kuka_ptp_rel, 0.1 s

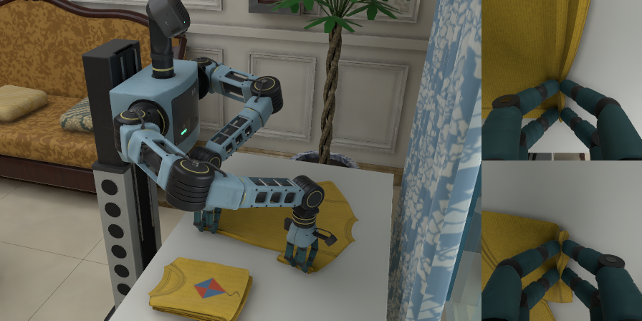R joints 88 44 -106 89 -91 72 -24, 510 -221 777, 0 0 -100, -35 -94 0, 0, tips 19 -9 131, 19 7 132, -19 5 132, -19 -10 131. L joints 91 -17 -109 100 -93 71 27, 222 -137 776, 0 0 -100, -1 -100 0, 0, tips 19 5 132, 19 -10 131, -19 -10 131, -19 5 132. Torso joints 618. Base. Camera 637 -1226 1623, -25 85 -47, 96 28 0

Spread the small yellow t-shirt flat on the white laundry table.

R: PTP_REL {A1 0.86, A2 0.32, A3 0.36, A4 0.88, A5 0.34, A6 0.98, A7 -0.10}
L: PTP_REL {A1 0.42, A2 0.21, A3 0.55, A4 0.49, A5 0.28, A6 0.37, A7 0.17}
